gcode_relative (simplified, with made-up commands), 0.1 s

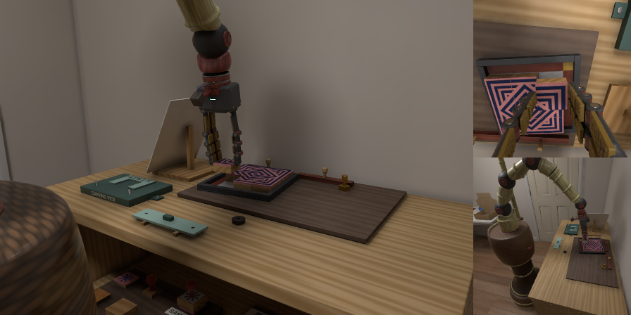R 663 187 94, 17 4 -98, -26 96 0, 49. Base. Camera 14 -480 319, 70 68 -24, 69 -72 -1

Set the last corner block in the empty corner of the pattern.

G91 G1 X-1.1 Y2.6 Z-4.2 A0.0 B0.0 C0.0 S43.3
